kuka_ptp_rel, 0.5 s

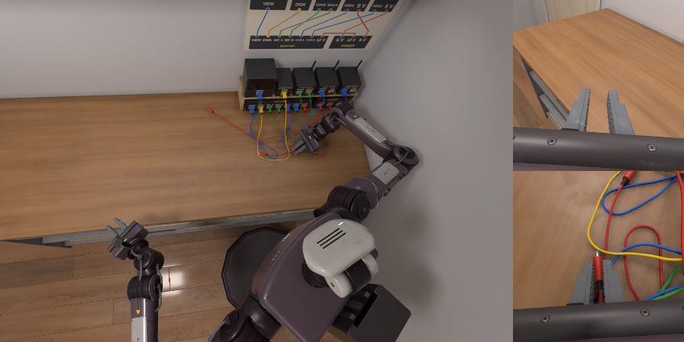R joints -53 71 39 93 -71 25 6, 327 -442 20, 18 57 -80, 95 -31 0, 10. L joints 20 75 -37 124 -9 -49 87, 579 299 185, 90 8 -42, 9 -100 0, 21. Torso joints 642. Base. Camera 232 145 1149, 13 -32 -94, -73 -67 12

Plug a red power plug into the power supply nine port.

R: GRIP(0.3)
